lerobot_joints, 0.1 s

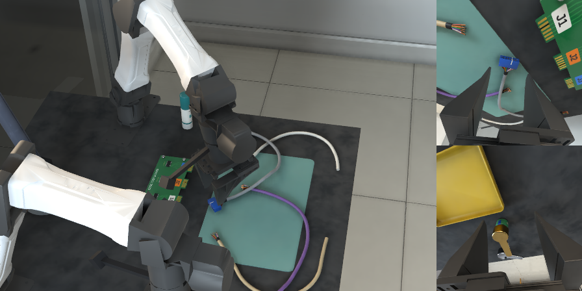R joints 2 22 78 79 93 2, 394 -296 121, 3 -5 -100, 1 100 -5, 75. L joints 34 21 97 62 100 83, 350 91 44, 11 14 -98, -76 65 0, 55. Camera 762 -874 1116, -28 69 -67, 94 35 -4
{"right_j1.pos": 2.0, "right_j2.pos": 22.2, "right_j3.pos": 77.7, "right_j4.pos": 78.5, "right_j5.pos": 93.2, "right_j6.pos": 2.3, "right_grip.pos": 100, "left_j1.pos": 33.8, "left_j2.pos": 20.5, "left_j3.pos": 96.7, "left_j4.pos": 61.6, "left_j5.pos": 100.3, "left_j6.pos": 83.3, "left_grip.pos": 73}

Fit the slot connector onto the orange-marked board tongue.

{"right_j1.pos": 2.0, "right_j2.pos": 22.2, "right_j3.pos": 77.7, "right_j4.pos": 78.5, "right_j5.pos": 93.2, "right_j6.pos": 2.3, "right_grip.pos": 100, "left_j1.pos": 33.8, "left_j2.pos": 20.5, "left_j3.pos": 96.8, "left_j4.pos": 61.6, "left_j5.pos": 100.3, "left_j6.pos": 83.3, "left_grip.pos": 62}
